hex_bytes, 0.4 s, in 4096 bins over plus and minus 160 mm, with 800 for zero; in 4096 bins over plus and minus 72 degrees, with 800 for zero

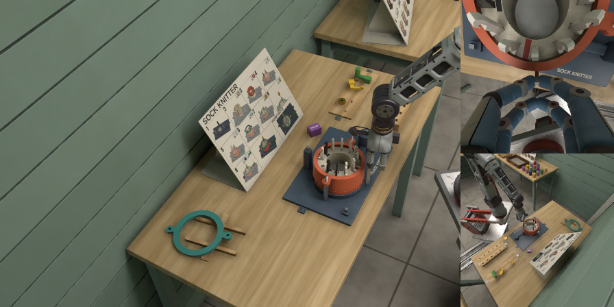R 327 1221 1075, 0 100 0, 29 0 96, 0, tips 18 -8 146, 18 8 146, -18 5 145, -18 -5 145. Camera 1335, -7 72 69, 99 10 0

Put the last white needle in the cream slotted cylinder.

7807B24D98017FE6CEFFF8008008008008008008008008008007FF80E
